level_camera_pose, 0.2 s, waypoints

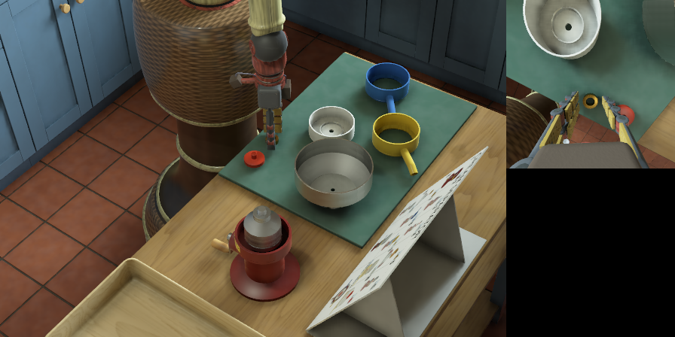R -12 1407 1501, 0 100 1, -8 1 -100, 50. Camera 1444, -3 71 70, 100 4 0
R497852625500600501492501400050

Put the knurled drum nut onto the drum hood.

R497853625500600501492501400010
